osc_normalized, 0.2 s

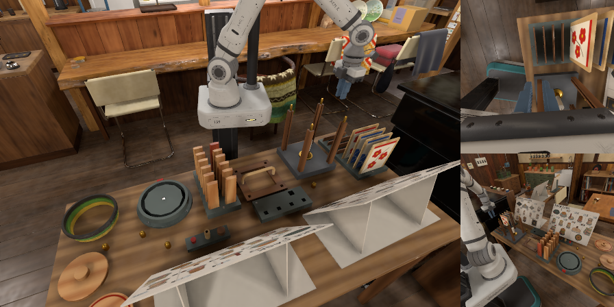R 245 461 254, 0 0 -100, 97 26 0, 16. Base. Camera 1044 -35 693, -74 4 -67, 7 100 -2

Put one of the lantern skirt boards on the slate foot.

[-0.031, 0.120, -0.326, -0.008, -0.003, 0.014, 0.70, 0.000, 0.000, 0.000]
